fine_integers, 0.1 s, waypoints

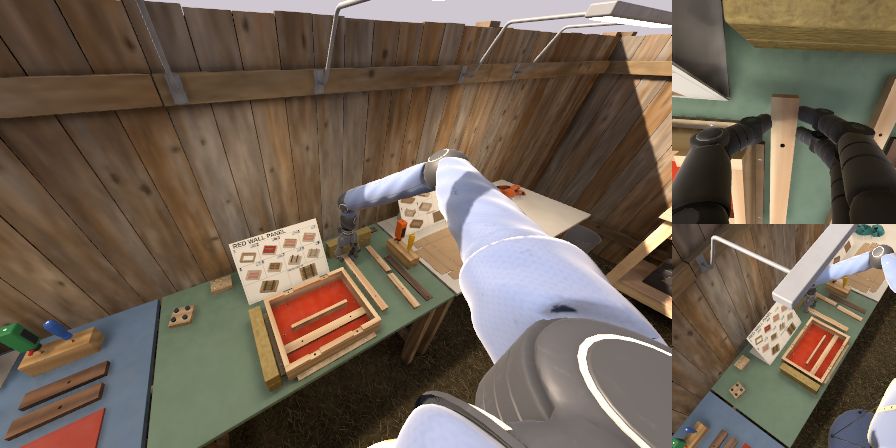R 852 -494 73, 1 0 -100, 1 -100 0, 28, tips 0 -26 176, 15 25 178, -15 25 178. Base. Camera 137 -50 933, 71 -37 -60, -47 -88 0
85213,-49391,7252,31372,233,177,2797,0,-2577,17598,1517,2455,17772,-1517,2487,17764,0,0,0

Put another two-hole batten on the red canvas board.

80942,-46006,13060,31034,-3406,410,1326,0,-331,16708,1517,667,17188,-1517,790,17166,21,9,2
